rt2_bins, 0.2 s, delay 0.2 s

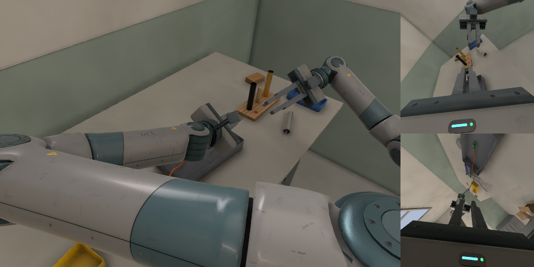R 647 49 248, -32 92 -24, -69 -40 -60, 23. L 612 179 247, 68 -63 -37, -72 -49 -49, 9. Camera 12 425 759, 72 -17 -67, -20 -98 3

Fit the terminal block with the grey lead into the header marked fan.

0 128 127 128 128 128 128 209 124 153 126 120 134 155 255
